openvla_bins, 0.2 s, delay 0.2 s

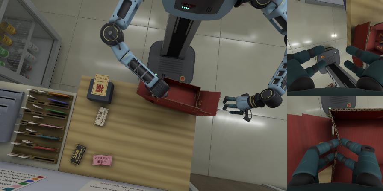R 86 -30 1055, 7 0 100, 96 28 -7, 0, tips 18 3 125, 19 17 128, -19 7 123, -19 -7 123. L 432 65 1007, -55 24 80, -82 -34 -46, 40, tips 18 28 113, 19 -28 113, -19 -28 112, -19 28 112. Base. Camera 1919, 0 -22 -98

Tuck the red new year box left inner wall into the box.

128 128 128 128 128 128 0 128 128 128 128 128 128 128 128 128 128 128 128 113 123 124 124 126 125 90 128 128 128 128 128 128 128 128 128 128 128 128 128 128 128
